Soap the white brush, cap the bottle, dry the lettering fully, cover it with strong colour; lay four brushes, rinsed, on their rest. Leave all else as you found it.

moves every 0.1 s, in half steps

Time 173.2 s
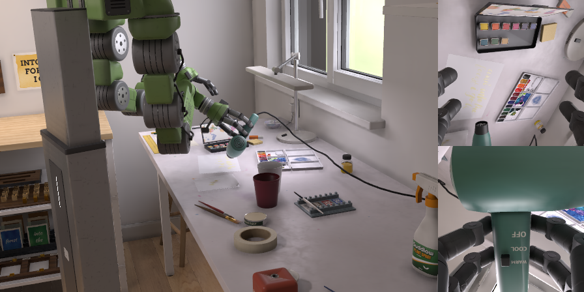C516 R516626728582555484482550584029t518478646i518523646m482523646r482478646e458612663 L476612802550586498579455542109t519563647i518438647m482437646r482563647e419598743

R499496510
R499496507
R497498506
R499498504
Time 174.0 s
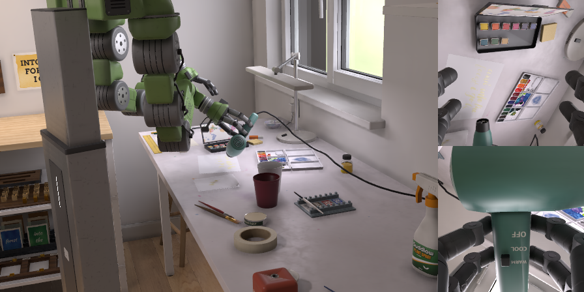C516 R515626730582556485482550585029t518478646i518523646m482523646r482478646e458611666 L476612802550586498579455542109t519563647i518438647m482437646r482563647e419598743

R499496496
R499496493
R499498490
R500498486
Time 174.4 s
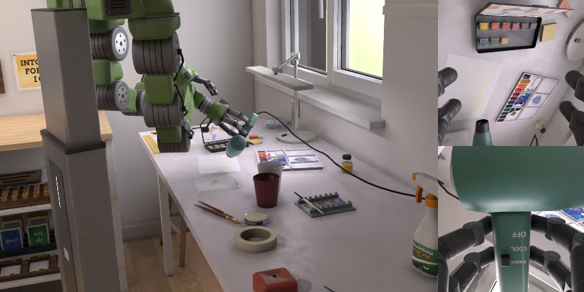C516 R515626729582556485482550585029t518478646i518523646m482523645r482478646e458611665 L476612802550586498579455542109t519563647i518438647m482437646r482563647e419598743

R499496484
R500496483
R500496483
R500498480
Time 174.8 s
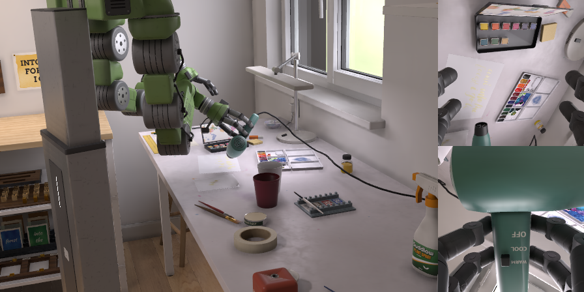C516 R516625726582556485482550585029t518478646i518523646m482523645r482478646e458613662 L476612802550586498579455542109t519563647i518438647m482437646r482563647e419598743

R499498479
R500498477
R500498477
R500496477
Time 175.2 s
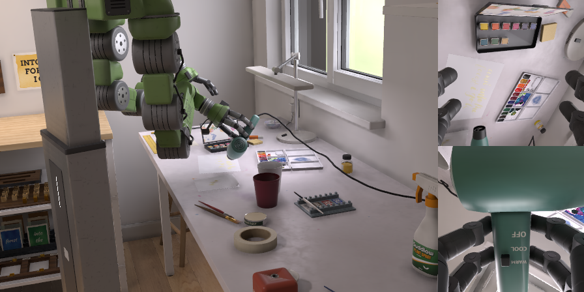C516 R516625722582556485482550585029t518478646i518523646m482523645r482478646e457614658 L476612802550586498579455542109t519563647i518438647m482437646r482563647e419598743

R500498477
R499498479
R499498479
R499496479
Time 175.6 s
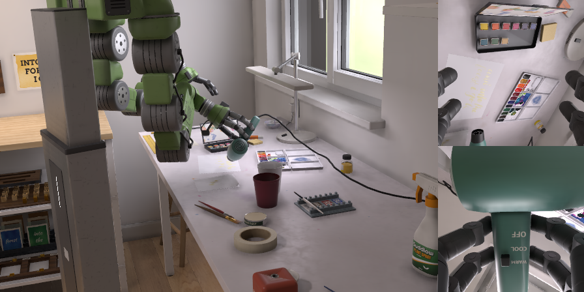C516 R516625717582556485482550585029t518478646i518523646m482523645r482478646e457616655 L476612802550586498579455542109t519563647i518438647m482437646r482563647e419598743

R500498480
R500496483
R500498486
R499498487
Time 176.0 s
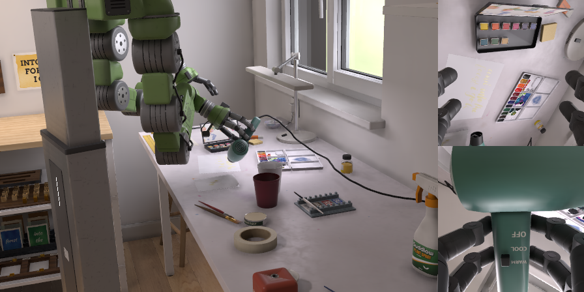C516 R516625714582556485482550585029t518478646i518523646m482523645r482478646e457617652 L476612802550586498579455542109t519563647i518438647m482437646r482563647e419598743

R499498490
R499496493
hold
hold
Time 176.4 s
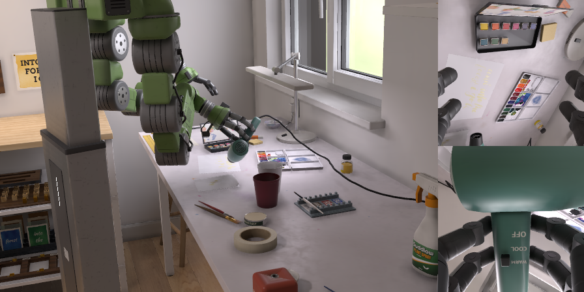C516 R516625713582556485482550585029t518478646i518523646m482523645r482478646e457617651 L476612802550586498579455542109t519563647i518438647m482437646r482563647e419598743

hold
R499498501
R497498506
R497498508
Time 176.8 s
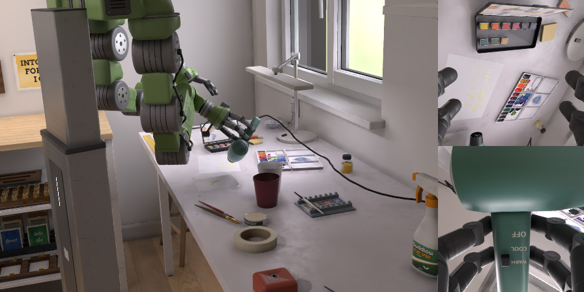C516 R516625714582556485482550585029t518478646i518523646m482523645r482478646e457617651 L476612802550586498579455542109t519563647i518438647m482437646r482563647e419598743

R499498510
R497498511
R497496514
R499496516
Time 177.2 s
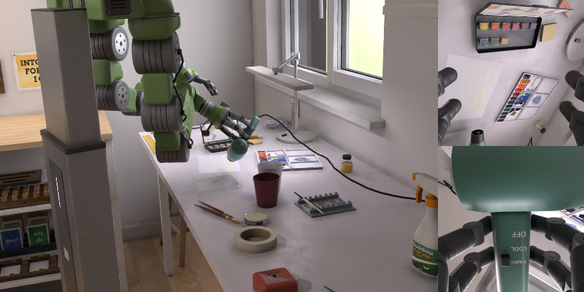C516 R516625718582556484482550585029t518478646i518523646m482523645r482478646e457616654 L476612802550586498579455542109t519563647i518438647m482437646r482563647e419598743

R497496517
R497498517t501532485i499453471m499453470r499545471
R497498517
R497496517
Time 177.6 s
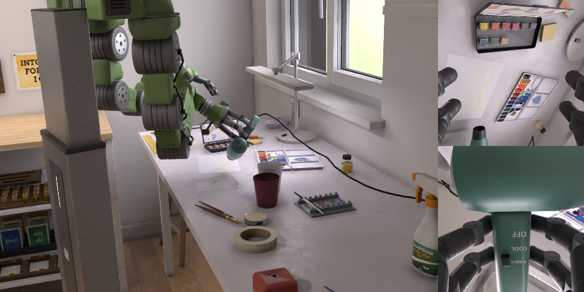C516 R516626722582556484482550585029t519478646i518523646m482523646r482478646e457614658 L476612802550586498579455542109t519563647i518438647m482437646r482563647e419598743

R497496517
R499496518
R497496517
R497498514
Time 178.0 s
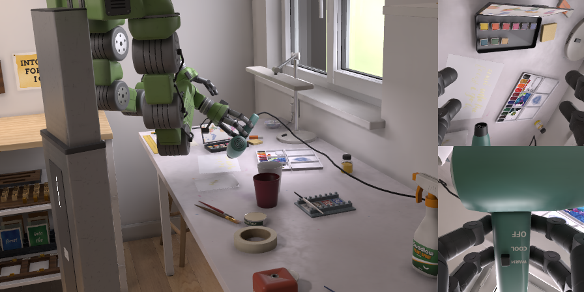C516 R516625726582555484482550585029t519478646i518523646m482523646r482478646e458613662 L476612802550586498579455542109t519563647i518438647m482437646r482563647e419598743

R497498514
R499498513
R499496510
R497496508
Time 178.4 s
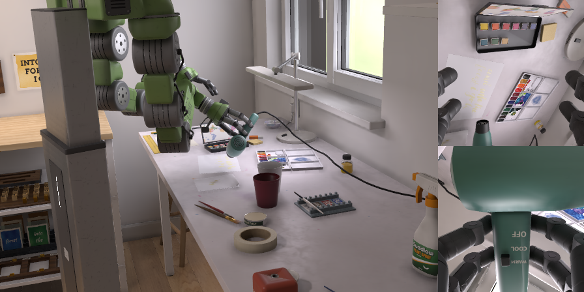C516 R516625729582556484482550585029t519478646i518523646m482523646r482478646e458611665 L476612802550586498579455542109t519563647i518438647m482437646r482563647e419598743

R497498506
R497498503
R499496501
hold
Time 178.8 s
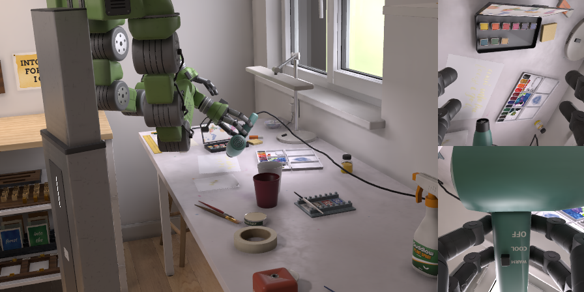C516 R515625731582556485482550585029t519478646i518523646m482523646r482478646e458611666 L476612802550586498579455542109t519563647i518438647m482437646r482563647e419598743

hold
hold
hold
R499496496
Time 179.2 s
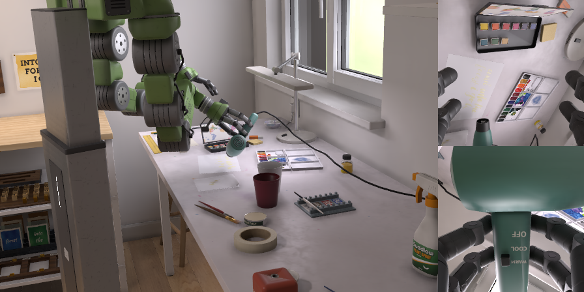C516 R515625730582556485482550585029t519478646i518523646m482523646r482478646e458611666 L476612802550586498579455542109t519563647i518438647m482437646r482563647e419598743

R500496492
R500498489
R499498487
R499496484
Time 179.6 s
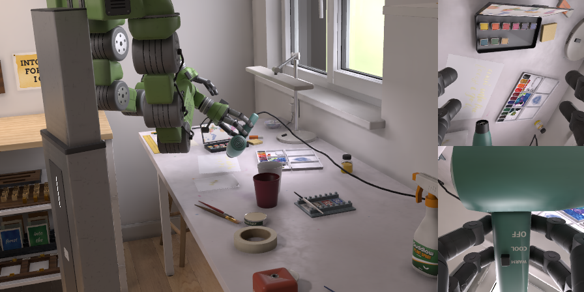C516 R516625728582556485482550585029t519478646i518523646m482523646r482478646e458612664 L476612802550586498579455542109t519563647i518438647m482437646r482563647e419598743

R500496483
R500496483
R499498482
R499498479
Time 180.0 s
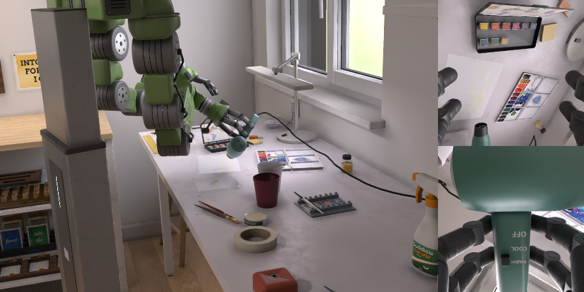C516 R516625725582556485482550585029t519478646i518523646m482523646r482478646e458613661 L476612802550586498579455542109t519563647i518438647m482437646r482563647e419598743

R500498477
R500498477
R500496477
R499498476
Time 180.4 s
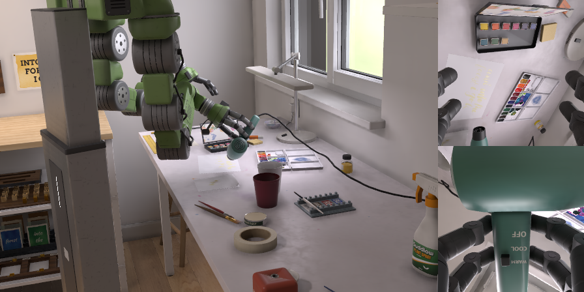C516 R516625720582556485482550585029t519478646i518523646m482523646r482478646e457615657 L476612802550586498579455542109t519563647i518438647m482437646r482563647e419598743

R499498479
R499498479
R500496480
R500498480
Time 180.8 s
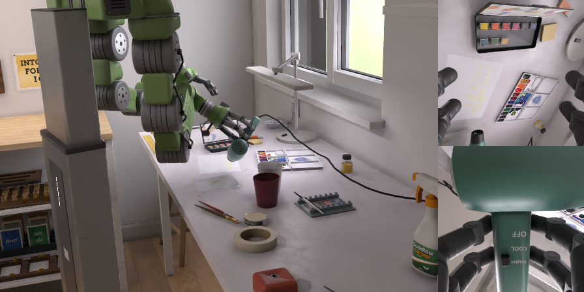C516 R516625716582556485482550585029t519478646i518523646m482523646r482478646e457616654 L476612802550586498579455542109t519563647i518438647m482437646r482563647e419598743

R500496483
R499498484
R499498487
R499498490
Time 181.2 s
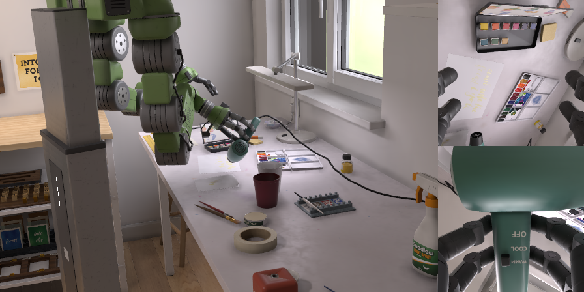C516 R516625714582556485482550585029t519478646i518523646m482523646r482478646e457617651 L476612802550586498579455542109t519563647i518438647m482437646r482563647e419598743

R499498493
hold
hold
R499496499
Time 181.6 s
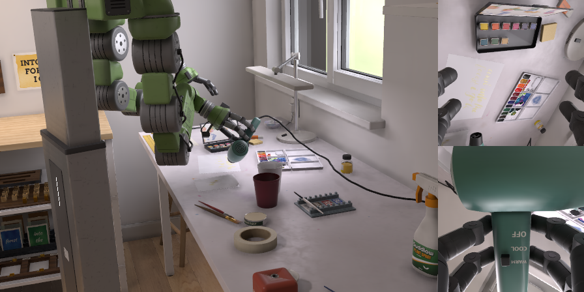C516 R516626713582556485482550585029t519478646i518523646m482523646r482478646e457617651 L476612802550586498579455542109t519563647i518438647m482437646r482563647e419598743

R499496501
R497498506
R497498508
R499496510
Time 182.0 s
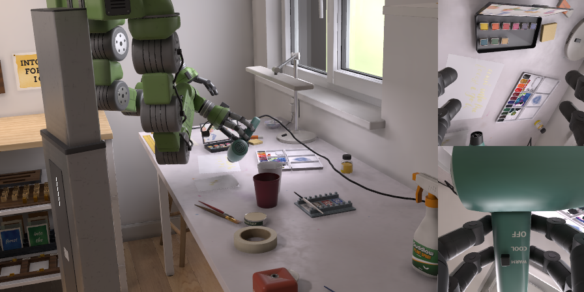C516 R516625715582556485482550585029t519478646i518523646m482523646r482478646e457617652 L476612802550586498579455542109t519563647i518438647m482437646r482563647e419598743

R499496513
R497498514
R497498514
R499496516
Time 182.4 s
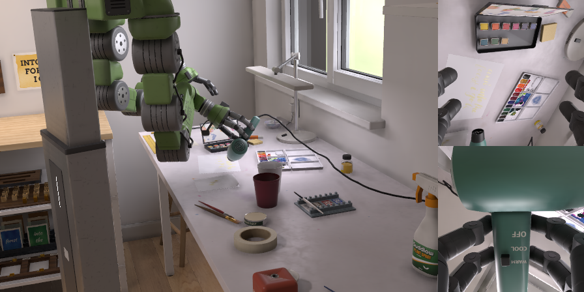C516 R516625719582556484482550585029t519478646i518523646m482523646r482478646e457616655 L476612802550586498579455542109t519563647i518438647m482437646r482563647e419598743

R497496517
R497498517
R499498518
R499496518
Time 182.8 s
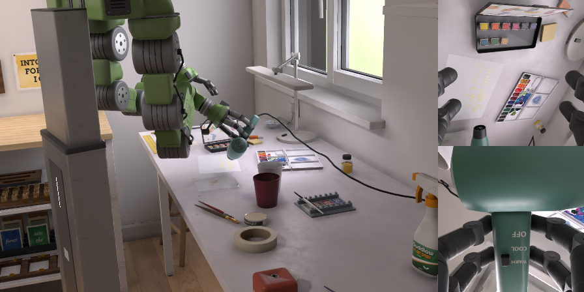C516 R516625723582555484482550585029t519478646i518523646m482523646r482478646e457614659 L476612802550586498579455542109t519563647i518438647m482437646r482563647e419598743

R497496517
R497498517
R496498516
R497496514
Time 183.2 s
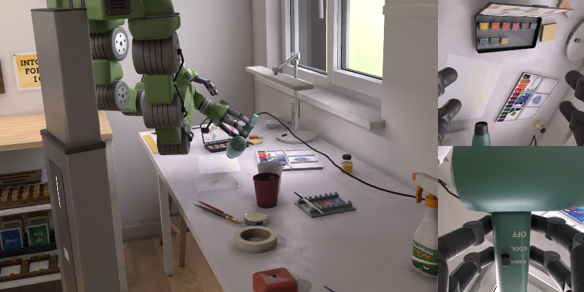C516 R516625727582555484482550585029t519478646i518523646m482523646r482478646e458612663 L476612802550586498579455542109t519563647i518438647m482437646r482563647e419598743

R499496513
R499498510
R497496508
R497496506
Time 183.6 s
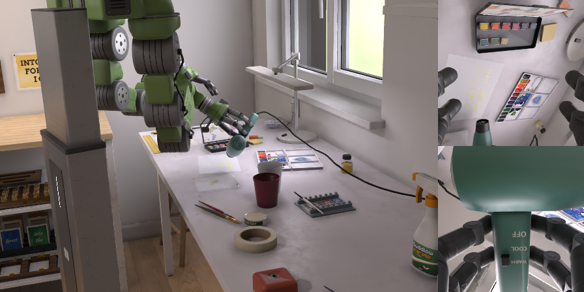C516 R515625730582556484482550585029t519478646i518523646m482523646r482478646e458611665 L476612802550586498579455542109t519563647i518438647m482437646r482563647e419598743

hold
R499498501
hold
hold
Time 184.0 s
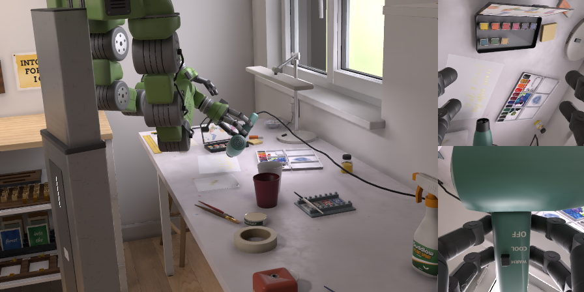C516 R515626731582556485482550585029t519478646i518523646m482523646r482478646e458611666 L476612802550586498579455542109t519563647i518438647m482437646r482563647e419598743

hold
R499496496
R499496493
R499496493
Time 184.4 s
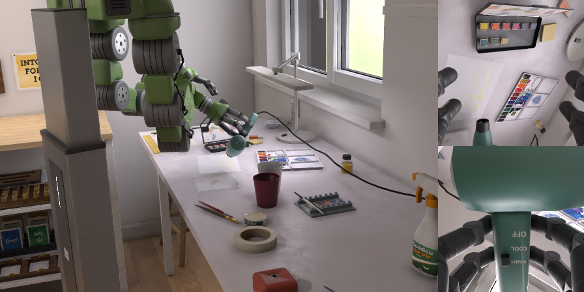C516 R515625730582556485482550585029t519478646i518523646m482523646r482478646e458611665 L476612802550586498579455542109t519563647i518438647m482437646r482563647e419598743

R499496490
R499498487
R500498486
R500498483
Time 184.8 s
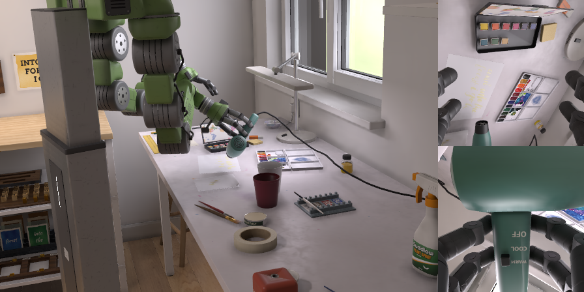C516 R516625728582556485482550585029t519478646i518523646m482523646r482478646e458612664 L476612802550586498579455542109t519563647i518438647m482437646r482563647e419598743

R499496482
R500496480
R499498479
R499498479
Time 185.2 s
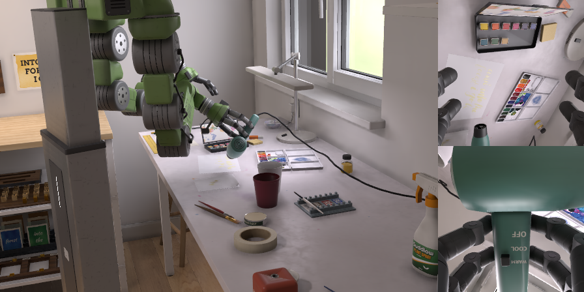C516 R516626724582556485482550585029t519478646i518523646m482523646r482478646e457613660 L476612802550586498579455542109t519563647i518438647m482437646r482563647e419598743

R500498477
R500496477
R500498477
R500496477
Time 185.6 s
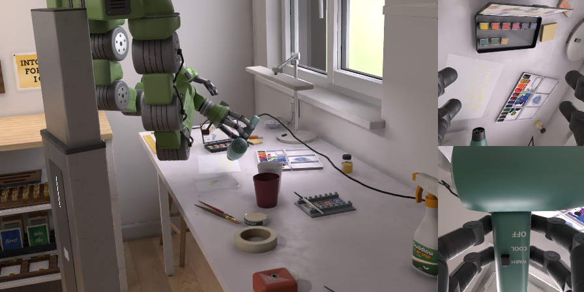C516 R516625719582556485482550585029t519478646i518523646m482523646r482478646e457615656 L476612802550586498579455542109t519563647i518438647m482437646r482563647e419598743

R500498477
R500498480
R499498482
R499496484
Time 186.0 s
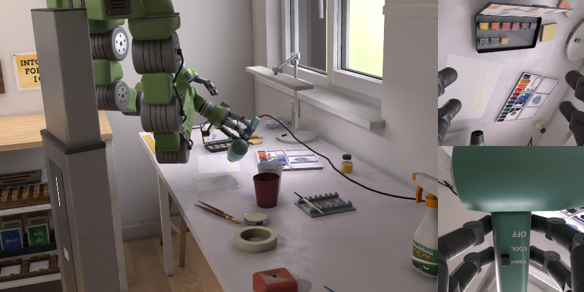C516 R516625715582556485482550585029t519478646i518523646m482523646r482478646e457616653 L476612802550586498579455542109t519563647i518438647m482437646r482563647e419598743

R499496484
R499498487
R499498490
R500498492
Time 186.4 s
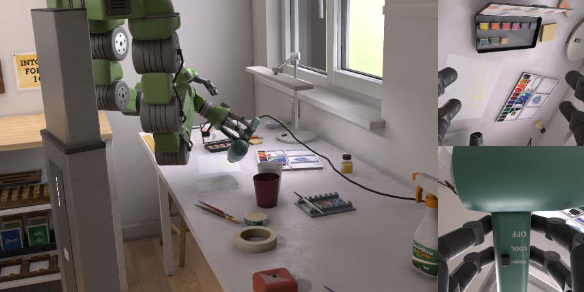C516 R516625713582556485482550585029t519478646i518523646m482523646r482478646e457617651 L476612802550586498579455542109t519563647i518438647m482437646r482563647e419598743

Rt499532484i501453471m501454470r501546470
Ri501453471m501454470r501546470
R497498500i501453471m501453470r501546470
R497498503i501453471m501453470r501545470
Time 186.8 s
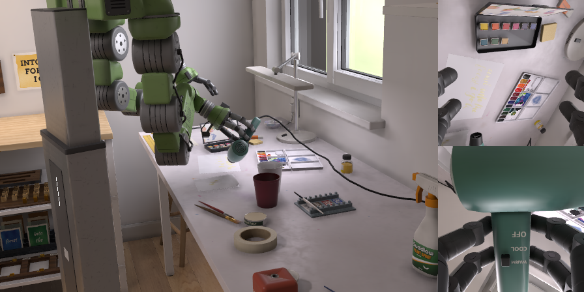C516 R516625713582556485482550585029t518478646i518523646m482523646r482478646e457617651 L476612802550586498579455542109t519563647i518438647m482437646r482563647e419598743

R497496506i501453472m501453471r501545471
R499496507i501453472m501453471r501545471
R499498510i501453472m501453471r501545471
R497498511i501453471m501453470r501545470
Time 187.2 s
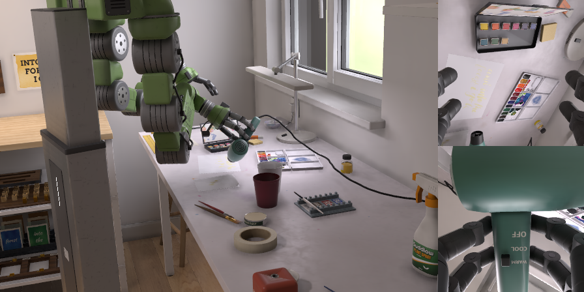C516 R516626716582556485482550585029t518478646i518523646m482523646r482478646e457616653 L476612802550586498579455542109t519563647i518438647m482437646r482563647e419598743

R497496514i501453471m501453470r501545470
R499496516i501453472m501453471r501545471
R497498517
R497498517
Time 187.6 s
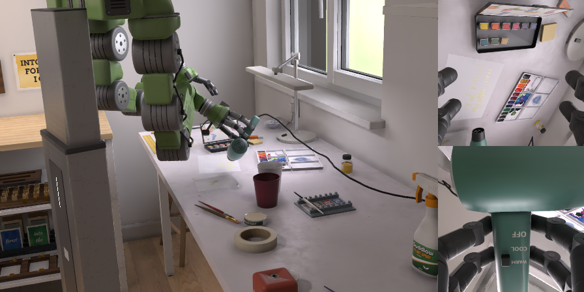C516 R516626720582556484482550585029t518478646i518523646m482523646r482478646e457615656 L476612802550586498579455542109t519563647i518438647m482437646r482563647e419598743

R497496517
R497496517
R497496517
R499496518
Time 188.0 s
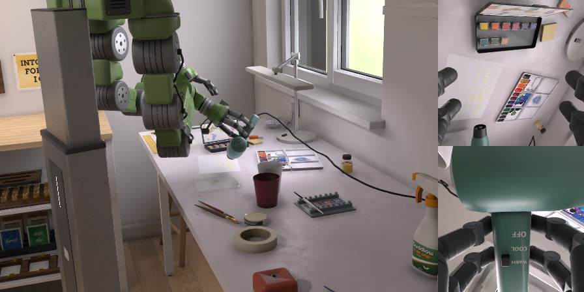C516 R516625724582555484482550585029t518478646i518523646m482523646r482478646e457614660 L476612802550586498579455542109t519563647i518438647m482437646r482563647e419598743

R497498517
R499498516
R497498514
R497496511
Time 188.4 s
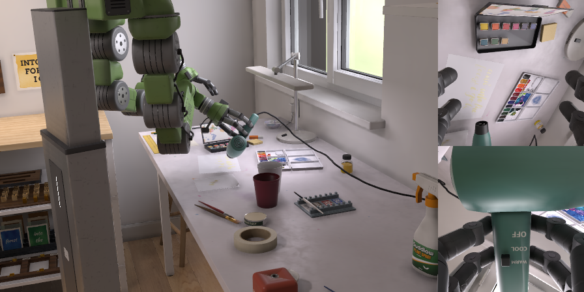C516 R516626728582555484482550584029t518478646i518523646m482523646r482478646e458612663 L476612802550586498579455542109t519563647i518438647m482437646r482563647e419598743

R499496510
R497496508
R497498506
R499498504
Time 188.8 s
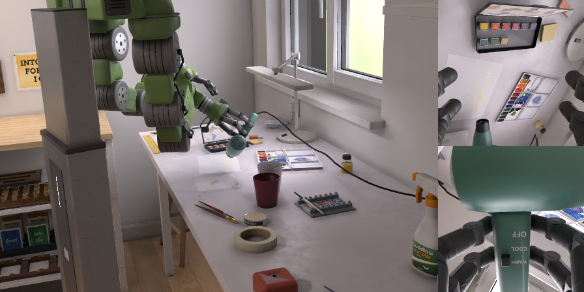C516 R515626730582556484482550585029t518478646i518523646m482523646r482478646e458611665 L476612802550586498579455542109t519563647i518438647m482437646r482563647e419598743

hold
hold
hold
hold
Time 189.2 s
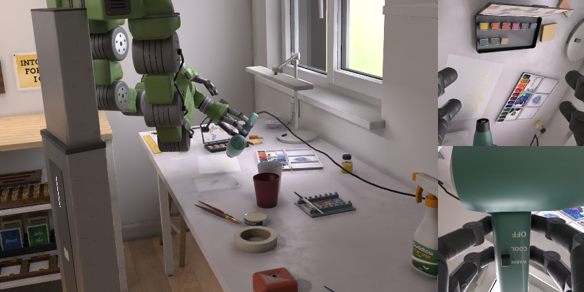C516 R516626730582556485482550585029t518478646i518523646m482523646r482478646e458611666 L476612802550586498579455542109t519563647i518438647m482437646r482563647e419598743

hold
R499496496
R499496493
R499498490
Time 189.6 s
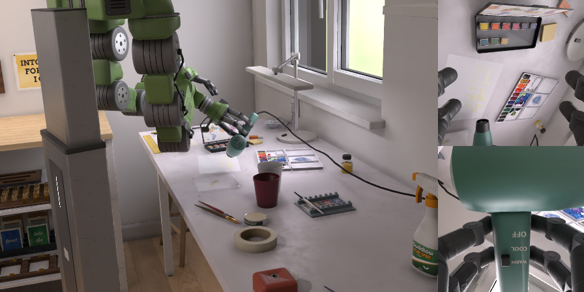C516 R516625730582556485482550585029t518478646i518523646m482523646r482478646e458611665 L476612802550586498579455542109t519563647i518438647m482437646r482563647e419598743

R499498487
R499496484
R500496483
R500496483
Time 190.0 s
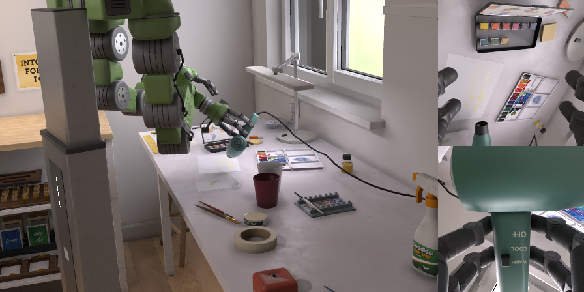C516 R516625727582556485482550585029t518478646i518523646m482523646r482478646e458612663 L476612802550586498579455542109t519563647i518438647m482437646r482563647e419598743

R500498480
R499498479
R500498477
R499498476
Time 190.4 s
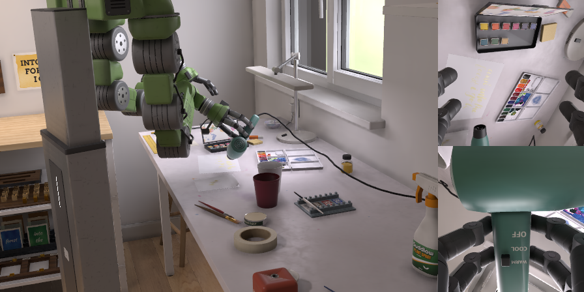C516 R516625723582556485482550585029t518478646i518523646m482523646r482478646e457614659 L476612802550586498579455542109t519563647i518438647m482437646r482563647e419598743

R500496477
R500498477
R500498477
R499498479
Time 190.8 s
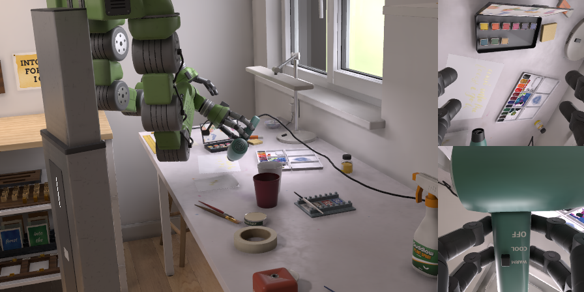C516 R516625718582556485482550585029t518478646i518523646m482523646r482478646e457615655 L476612802550586498579455542109t519563647i518438647m482437646r482563647e419598743

R499496482
R499496482
R500496483
R499498484
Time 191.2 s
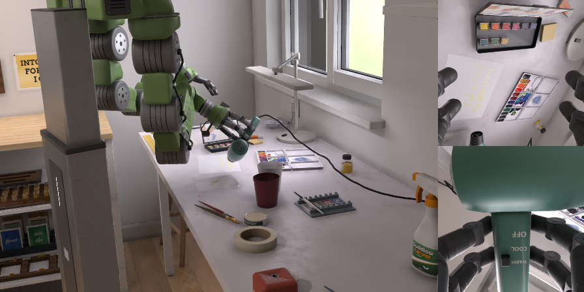C516 R516625715582556485482550585029t518478646i518523646m482523646r482478646e457616652 L476612802550586498579455542109t519563647i518438647m482437646r482563647e419598743

R499498487
R499498490
R500498492
hold
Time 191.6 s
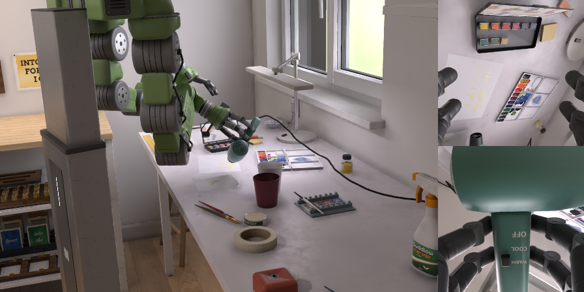C516 R516625713582556485482550585029t518478646i518523646m482523646r482478646e457617651 L476612802550586498579455542109t519563647i518438647m482437646r482563647e419598743

hold
R497498500
R497498503
R497498506
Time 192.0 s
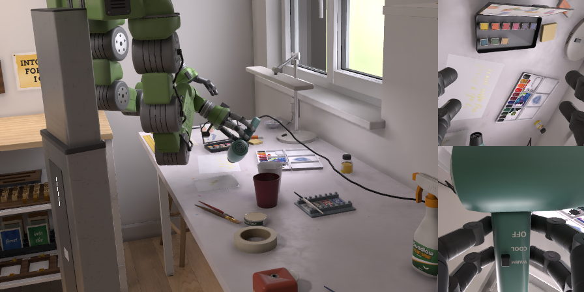C516 R516625714582556485482550585029t518478646i518523646m482523646r482478646e457617651 L476612802550586498579455542109t519563647i518438647m482437646r482563647e419598743

R499496507
R499496510
R499498513
R497498514
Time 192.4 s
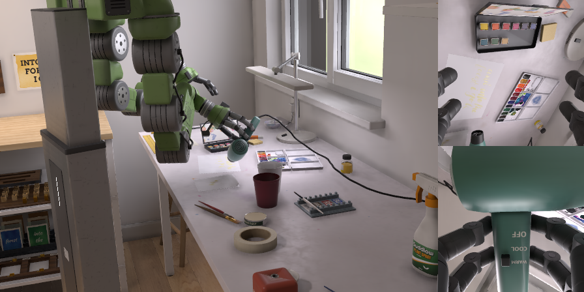C516 R516626717582556484482550585029t518478646i518523646m482523646r482478646e457616653 L476612802550586498579455542109t519563647i518438647m482437646r482563647e419598743

R497496514
R497496517
R497498517
R497498517
